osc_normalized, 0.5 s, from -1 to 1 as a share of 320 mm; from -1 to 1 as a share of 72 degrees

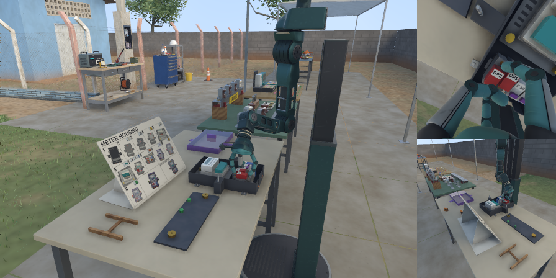R 205 289 83, 0 10 -99, 0 -99 -10, 57, tips 0 29 109, 35 20 152, -35 20 152. Base. Camera -50 1389 646, 33 -88 -34, -94 -35 0

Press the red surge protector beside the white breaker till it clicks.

[0.016, -0.037, 0.035, -0.034, 0.043, 0.009, 0.23, 0.000, -0.001, -0.005, 0.000, 0.000, 0.000, 0.000, 0.000, 0.000, 0.000, 0.000, 0.000]
